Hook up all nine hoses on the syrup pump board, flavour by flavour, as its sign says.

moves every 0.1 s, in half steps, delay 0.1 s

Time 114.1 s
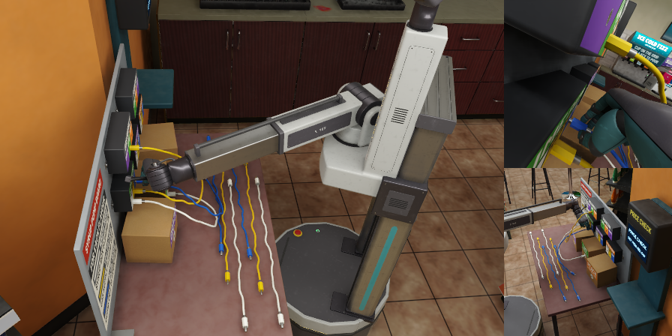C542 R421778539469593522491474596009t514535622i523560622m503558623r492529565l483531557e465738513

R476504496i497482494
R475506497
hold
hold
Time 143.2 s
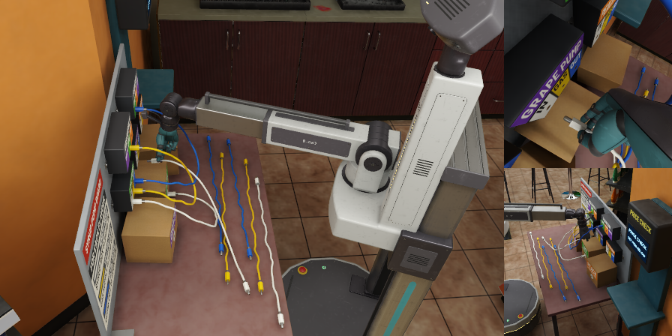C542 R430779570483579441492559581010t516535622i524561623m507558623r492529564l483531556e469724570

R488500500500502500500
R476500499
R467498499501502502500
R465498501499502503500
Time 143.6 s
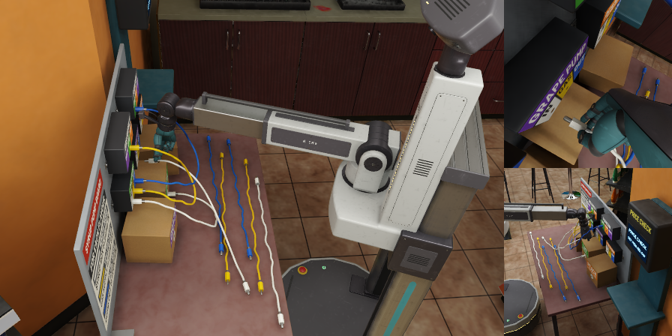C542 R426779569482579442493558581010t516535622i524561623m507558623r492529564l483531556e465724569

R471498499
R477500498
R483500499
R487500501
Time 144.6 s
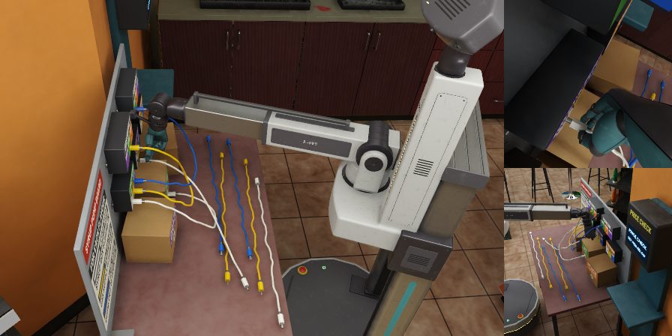C542 R420779569481579441493559581010t515535622i523561622m507558623r492529564l483531556e459724569

R487502498500504504500t505534482i497482494m497480490
R483500496l500500501
R480500494
R475502494
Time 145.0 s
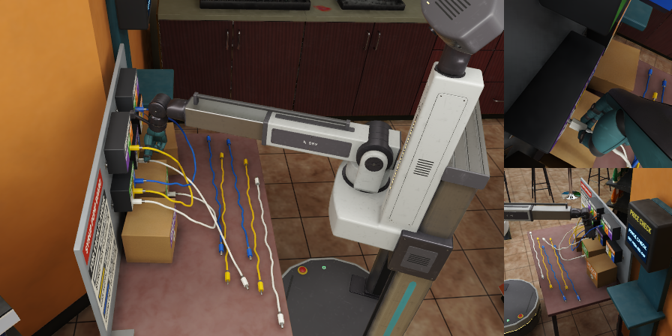C542 R418779569478579442494558581009t515535622i523560622m508558623r492529564l483531556e458725568

R477502493t505535481m497480489
R477502493
R477504493
hold
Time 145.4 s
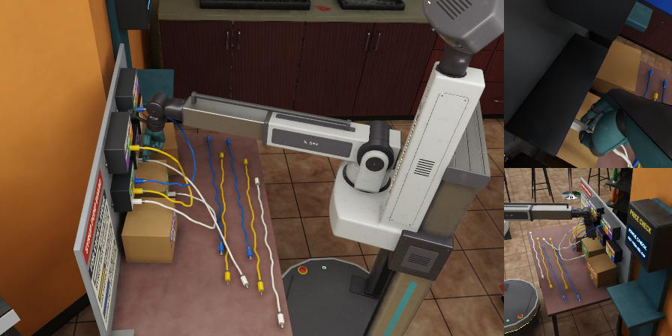C542 R417778569479579442494558581009t512535621i523560622m504558623r492529564l483531556e456725569

hold
R490504495t508533483m501481490
R496504498t507530485i498485495m501482491
R502502499t507528487i499486496m501483492
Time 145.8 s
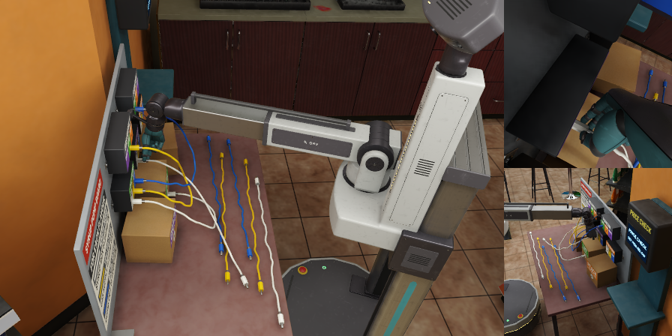C542 R417778569478579442494558581009t512535622i523560622m504558623r492529564l483531556e457724569

R506502501t506527488i499487496m501484492
Rt505526489i499488496m500485493
Rt504526489
R500500500t503526489
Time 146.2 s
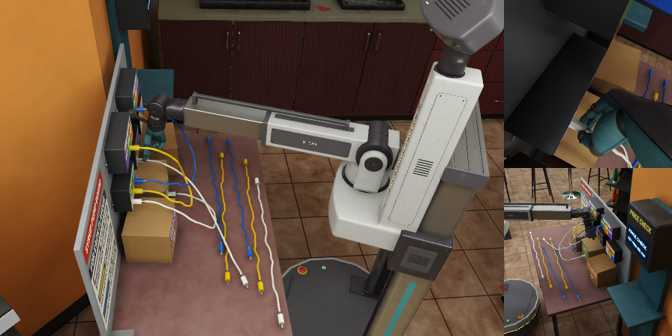C542 R417779569478578442494558581009t515534622i524559622m507558624r492529564l483531556e458724569

Rt503525489
Rt503525490
Rt503518493i498493498m500491495r500500502l501500503
Rt501505498i499501500m501501498r500501507l500500505
Rt501496499i500507501m501508499r500500509l500500510
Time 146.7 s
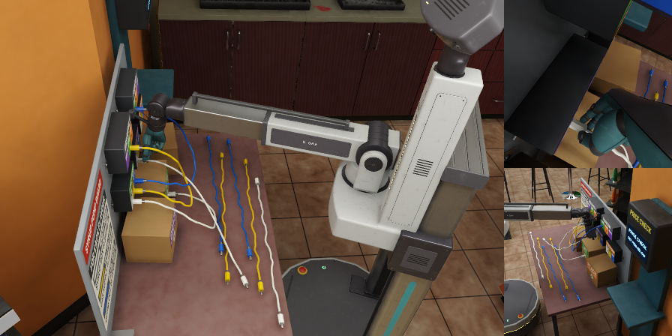C542 R417778569478578442493558581010t514534622i524559622m505558624r492529566l483531557e458724569

Rt500494500i500507501m501509500r499502510
Rt500494500i500506500m501508500
Ri500503500m500503500r500502504l500501503
Rt500499500i500500499r500501502l499502505
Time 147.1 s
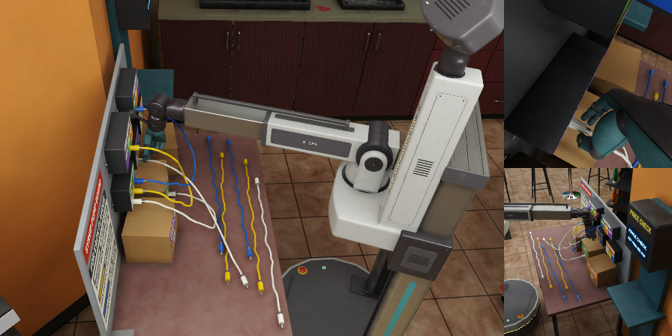C542 R418779569478578442493558581024t515529622i524567623m507567623r491530577l483531566e458724569

hold
hold
hold
R508488505499500503500
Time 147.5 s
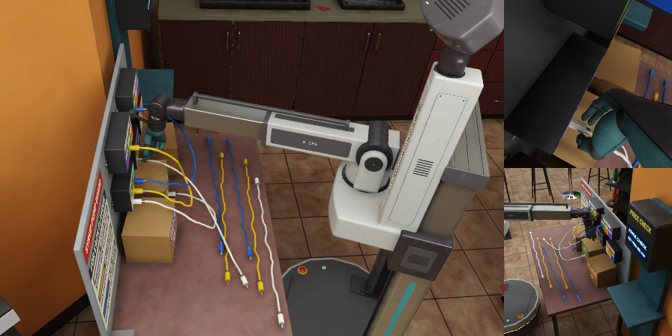C542 R418779569478578442493558581024t515528622i524566622m506567623r491531578l482533570e458724569

R520472506500502504500
R535448507503502508500i500500501
R544426503502502511500
R545410489503500512500
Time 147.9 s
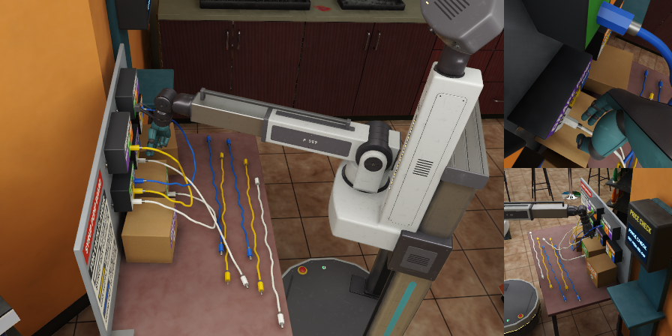C542 R424768570473578443491557582024t515528622i524567623m506567623r491531578l482533570e468716569

R538408474504496514500
R527410457503492512500
R517414444504488510500
R508422434503482508500
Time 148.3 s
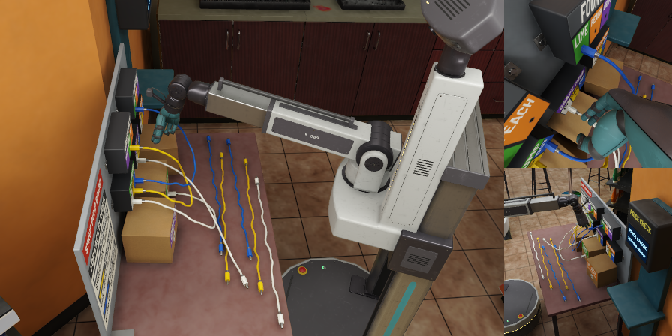C542 R431748561468577444482553583024t515528622i524566623m506567623r491531578l482533570e479701560

R502430423503478505500
R499436416504476502500
R497444412504472502500
R495454409504470502500
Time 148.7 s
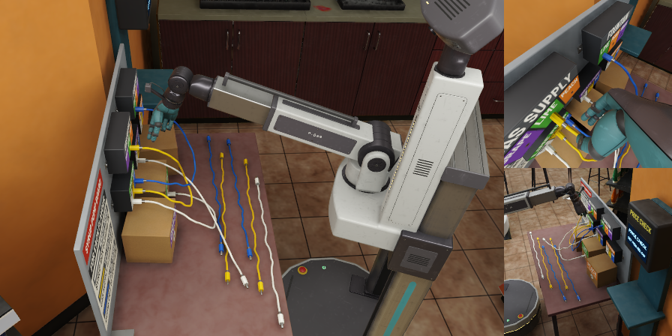C542 R432734542477578442465549580024t515528622i524566623m506567623r491531578l482533570e480689547

R493460405503470501500
R495468402503468501500
R498476398504468502500
R499486397504468502500
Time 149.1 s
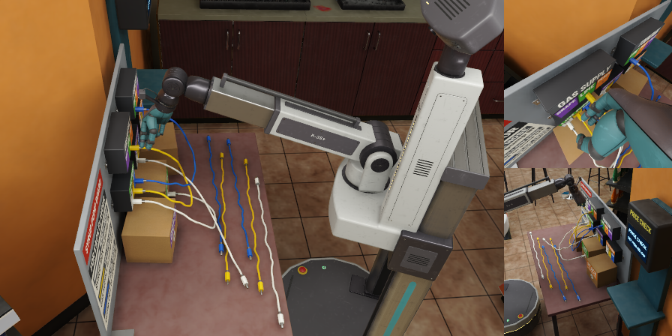C542 R431727523488580441449546573024t515528622i524566623m506567623r491531578l482533570e478684535

R502492397504468502500
R506500400503470505500
R510508399503470505500
R515518399503468505500
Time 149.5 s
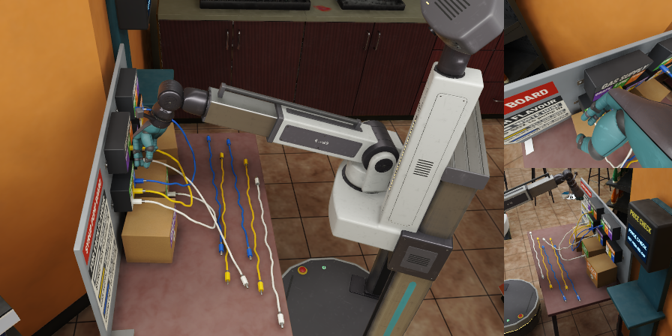C542 R433726499500582443432542560024t515528622i524566623m506567623r491531578l482533570e478682518

R519526401503470505500
R525534407503470505500
R528538412501470506500
R532544414503472508500
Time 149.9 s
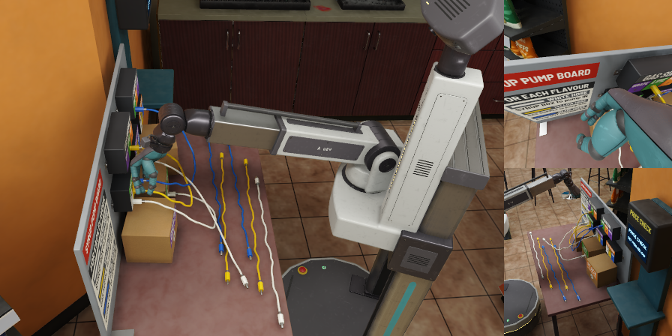C542 R438733477510584447418537544024t515528622i524566623m506567623r491531578l482533570e481687502

R536550418503474508500
R541556425503474508500
R544560430502474511500
R547564435502474511500
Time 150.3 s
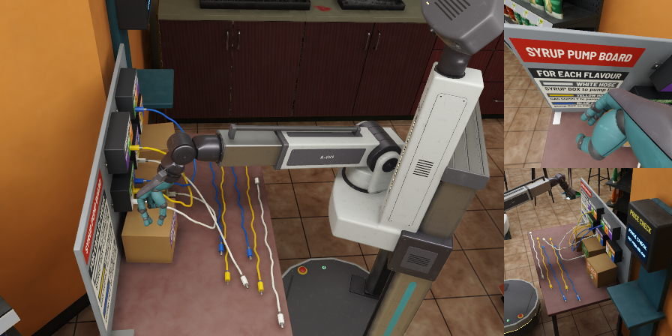C542 R447745459514586452409530527024t515528622i524566623m506567623r491531578l482533570e488698489

R550566441502476511500
R552570444500476512500
R554572450501476513500
R557574455500478514500
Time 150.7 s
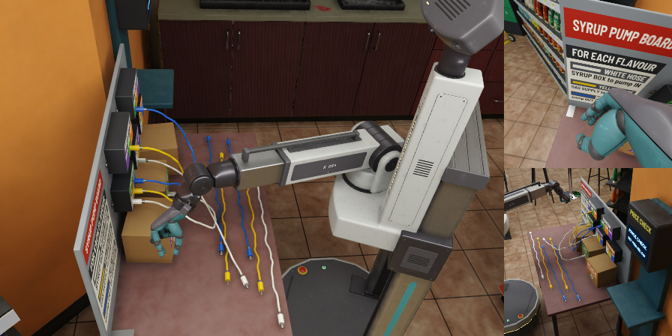C542 R460762445515589457402520507024t515528622i524566623m506567623r491531578l482533570e502715478

R559574459500480514500
R559574463500480514500
R559576466501480516500
R559576470501480516500
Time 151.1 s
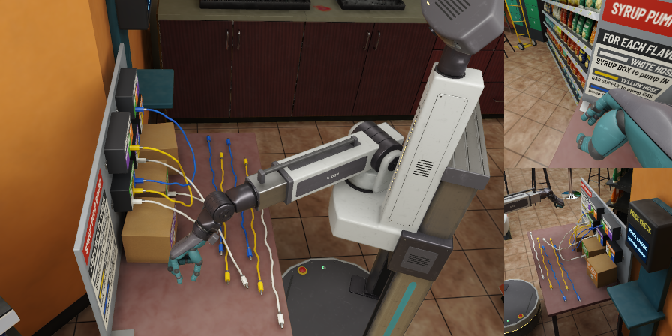C542 R473779435511591459401508492024t515528622i524566623m506567623r491531578l482533570e517731474

R555570475500482514500
R542552484500488512500
R526532493500492507500
R512514497
